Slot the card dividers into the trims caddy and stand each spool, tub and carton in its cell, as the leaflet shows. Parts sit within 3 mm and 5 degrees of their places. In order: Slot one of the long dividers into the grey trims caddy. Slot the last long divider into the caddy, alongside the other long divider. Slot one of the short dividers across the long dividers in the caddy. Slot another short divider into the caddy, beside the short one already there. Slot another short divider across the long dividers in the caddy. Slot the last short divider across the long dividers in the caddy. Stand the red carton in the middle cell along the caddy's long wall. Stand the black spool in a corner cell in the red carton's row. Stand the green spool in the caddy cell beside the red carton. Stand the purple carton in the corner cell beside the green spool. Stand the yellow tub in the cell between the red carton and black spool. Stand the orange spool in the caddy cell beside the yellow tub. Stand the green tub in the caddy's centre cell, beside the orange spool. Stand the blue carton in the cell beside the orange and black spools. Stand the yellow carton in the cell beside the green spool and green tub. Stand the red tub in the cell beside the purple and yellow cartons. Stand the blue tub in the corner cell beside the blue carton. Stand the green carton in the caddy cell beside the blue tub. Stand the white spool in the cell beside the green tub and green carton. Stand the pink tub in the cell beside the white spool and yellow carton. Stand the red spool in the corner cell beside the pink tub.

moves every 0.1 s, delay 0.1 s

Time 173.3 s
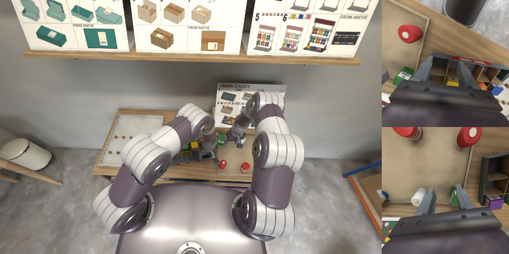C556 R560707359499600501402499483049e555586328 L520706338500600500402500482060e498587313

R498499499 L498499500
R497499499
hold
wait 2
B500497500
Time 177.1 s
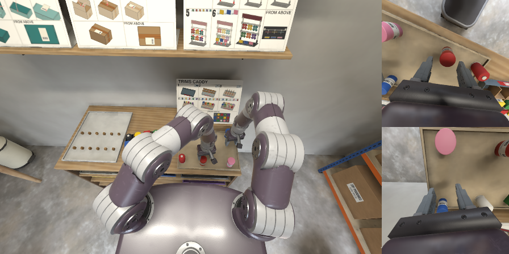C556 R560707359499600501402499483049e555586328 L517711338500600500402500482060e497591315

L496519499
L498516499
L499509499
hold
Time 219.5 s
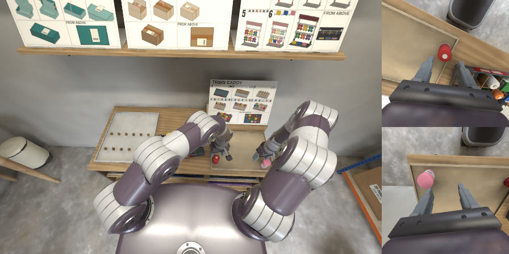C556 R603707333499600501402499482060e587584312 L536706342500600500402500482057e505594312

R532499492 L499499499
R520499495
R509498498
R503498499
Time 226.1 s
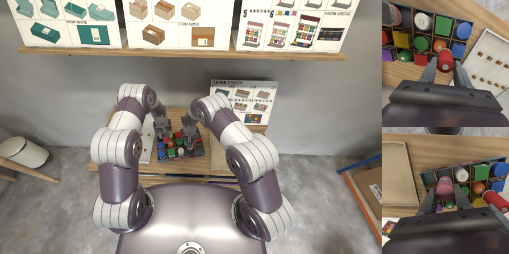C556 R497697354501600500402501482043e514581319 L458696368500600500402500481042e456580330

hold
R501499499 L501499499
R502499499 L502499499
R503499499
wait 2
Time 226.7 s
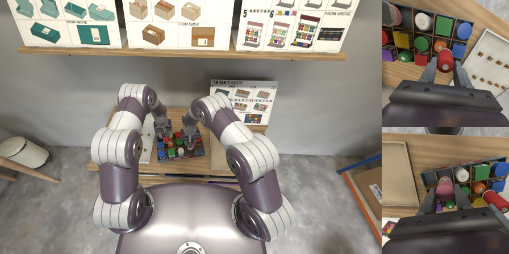C556 R497697354501600500402501482043e514581319 L458696368500600500402500481042e456580330

hold
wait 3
R500501499 L502498499
R500504498500500501500 L503498500501501500500
R500509498 L503498500
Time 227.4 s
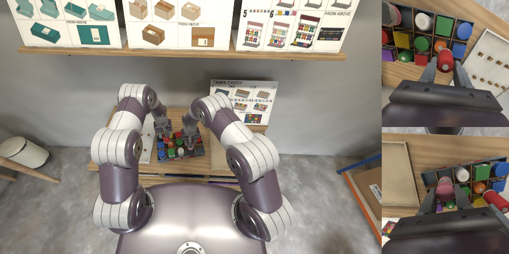C556 R497698354501600500402501482043e514582319 L459696368500600500402500481042e456580329

R501515499
R501522499
R501526499501500501500
R501527499
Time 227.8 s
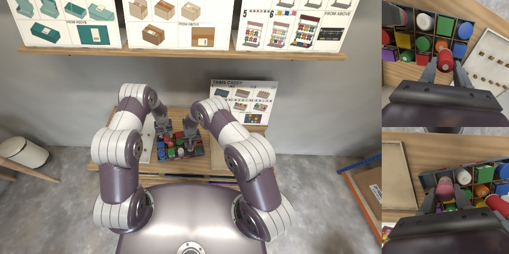C556 R497706354500600499402500482043e513589322 L459696368500600500402500482042e456580329

R501525499
R500518499
R500510499
R500504499
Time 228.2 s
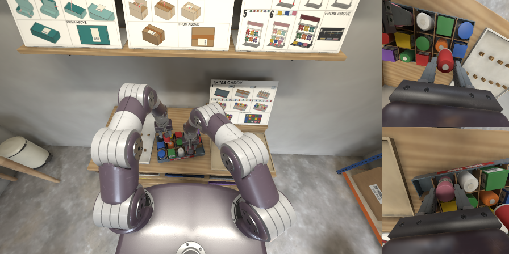C556 R497715354499600500402499482043e513596323 L459696368500600500402500482042e456580329

hold
hold
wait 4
R501502499
R502505499
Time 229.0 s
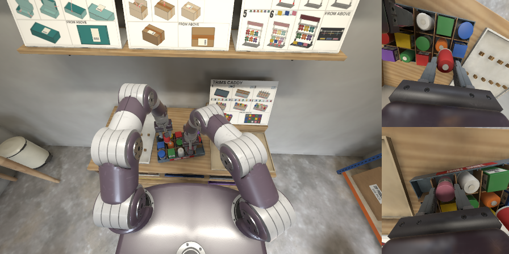C556 R497716354499600500402499482043e512597323 L459696368500600500402500482042e456580329

R501506499
R500504500
R500502499
R501501498500500500510
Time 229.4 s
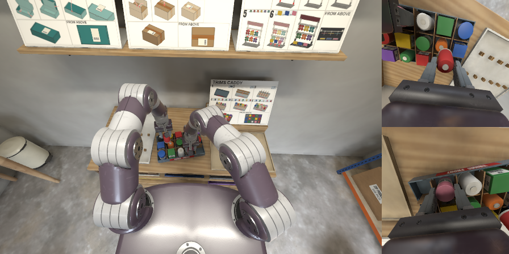C556 R497719354499600500402499482043e512599323 L459696368500600500402500482042e456580329

R501500498500500500507
hold
hold
hold
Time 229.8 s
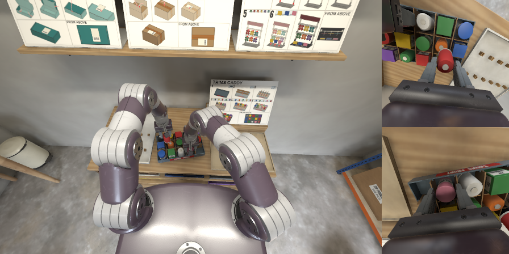C556 R497719354499600500402499482050e512600324 L459696368500600500402500482042e456580329

hold
R501494499
R501487499
R501478499
R503473499 L502498498
R510477499 L506499497
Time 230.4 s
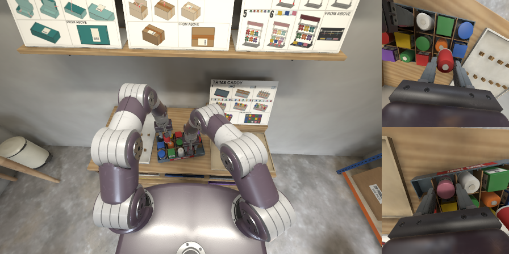C556 R497713354499600500402499482050e513592322 L459696368500600500402500482042e456580329

R519485498 L512499497
R532493498 L523499495
R543498498 L534499493
R551499498 L543500491
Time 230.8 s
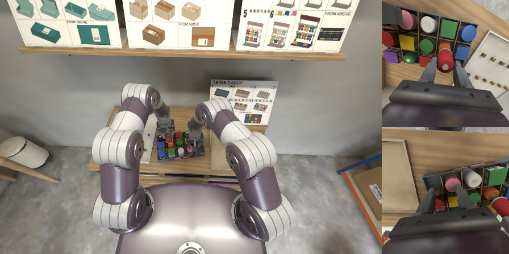C556 R505707354499600500402499482050e518588323 L464696367500600500402500482042e460580329

R554500497 L550500490500500500500
R556499497 L553500490
R556499497 L553501489
R555499497 L552501489
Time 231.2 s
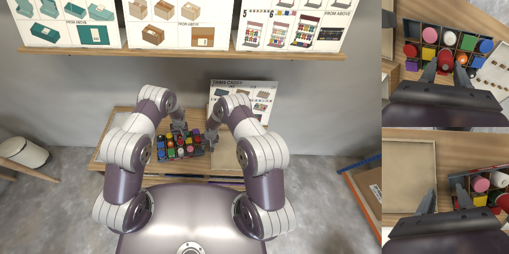C556 R529707353498600500402498482050e536585326 L486696363499600500402500482042e476581326

R554500497 L550500490
R549500497 L543500491
R542499498 L535501493
R529499498 L523505495
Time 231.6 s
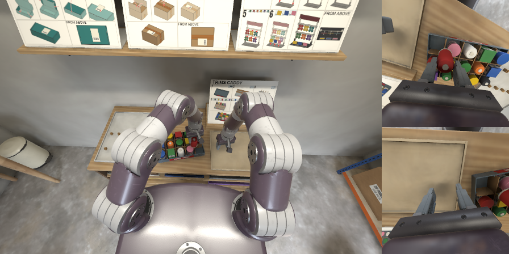C556 R550707352498600500402498482050e550585326 L505697360500600500402500482042e486584322

R518499499 L513511497
R508499499 L504520498
L499526499500500500500
L499528499
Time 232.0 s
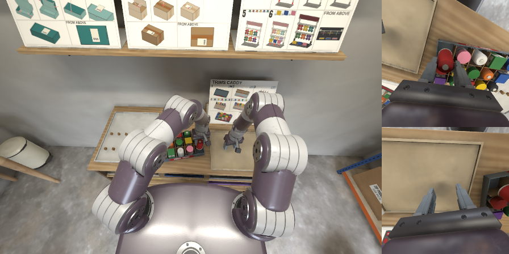C556 R557707352498600500402498482050e553585325 L511702359500600500402500482042e489589323

L499527499
L499519499
L499512499
hold
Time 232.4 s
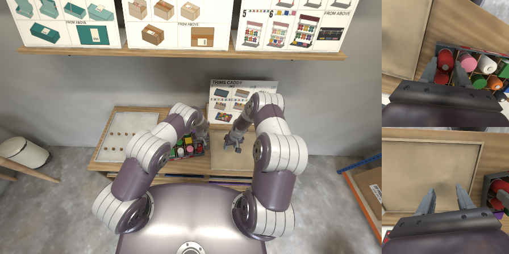C556 R557707352499600500402499482050e554585325 L511713359500600500402500482042e490599325

hold
L499499499
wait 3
R498499499 L498499499
hold
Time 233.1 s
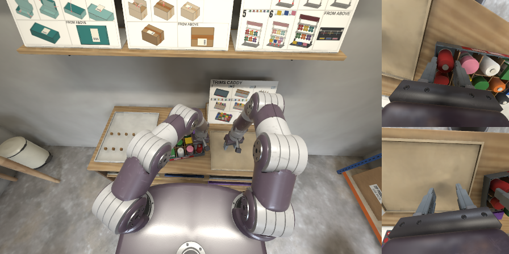C556 R557707352499600500402499482050e553585325 L511714359500600500402500482042e490599325

R498499499 L498499499
hold
hold
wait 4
L500502498
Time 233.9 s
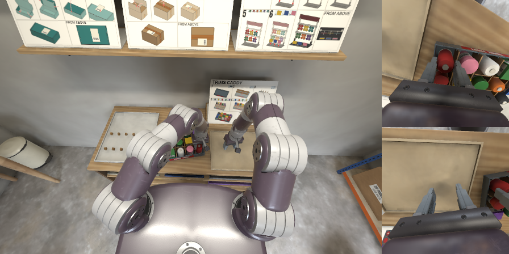C556 R557707352499600500402499482050e553585325 L511715359500600500402500482042e490599325

L500506497499500500500
L500507498
L500505500
L499503499
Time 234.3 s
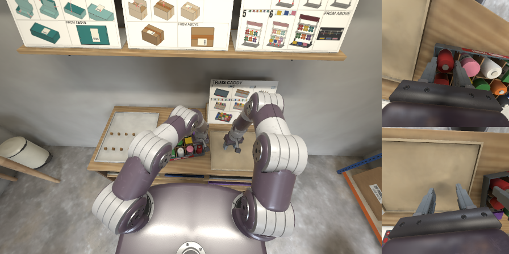C556 R557707352499600500402499482050e553585325 L511717358500600499402499482042e490602325

L499501499500500500510
L499501499500500500506
hold
L499499499
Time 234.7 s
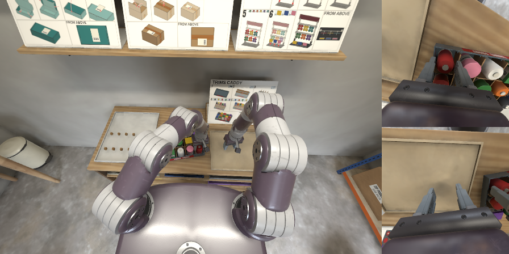C556 R557707352499600500402499482050e553585325 L511718359500600499402499482048e490603325

hold
hold
hold
R499499499500500500540 L499494499
R499499499500500500540 L499487499
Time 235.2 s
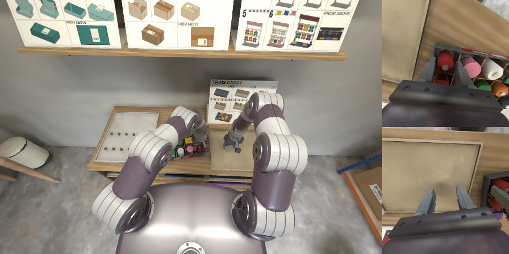C556 R557707352499600500402499482059e553585325 L511717358500600499402499482048e490602325

R499499499500500500535 L499478499
L499472498500500500540
L498472493501500500540
L496474488502500500538
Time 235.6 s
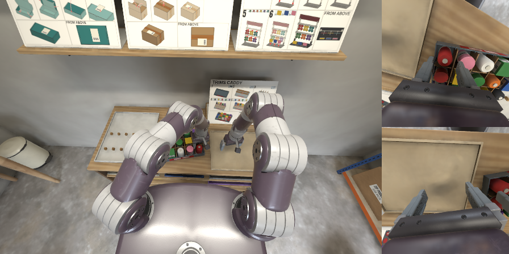C556 R557707352499600500402499482094e553585325 L511707357500600500402500482086e490592323

L494473481504500501500
L492471475505500501500
L492471473505500501500
L492473475504500501500
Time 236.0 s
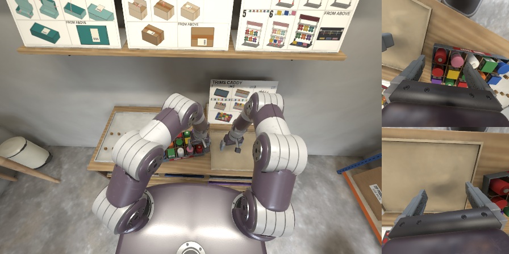C556 R557707352499600500402499482094e553585326 L508696349499600507402501482094e489578316

L493480481503500501500
L495488488
L498494494
L499498497
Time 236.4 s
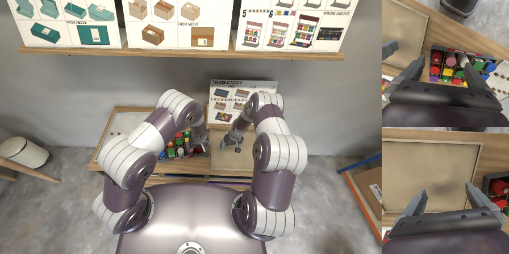C556 R557707352499600500402499482094e553585326 L506690344499599510402501482094e488571311

hold
hold
L499499499501500500500
hold
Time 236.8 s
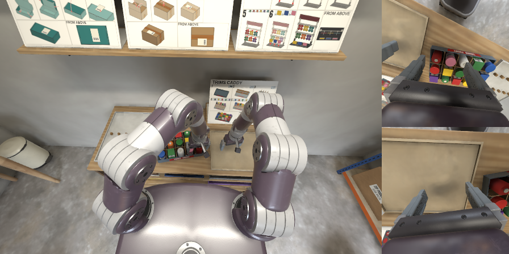C556 R557707352499600500402499482094e553585326 L506690343498599510402500482094e488571311

hold
hold
hold
hold
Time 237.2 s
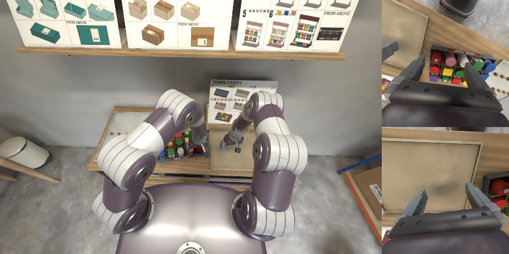C556 R557707352499600500402499482094e553585326 L506690343498599511402500482094e488571311

hold
hold
hold
hold
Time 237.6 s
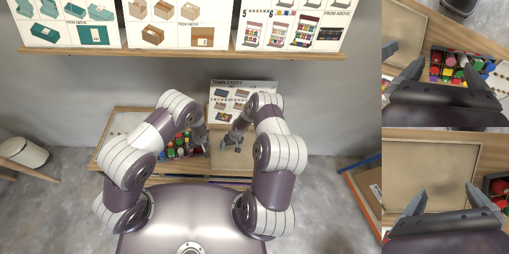C556 R557707352499600500402499482094e553585326 L506690343498599511402500482094e488571311

done
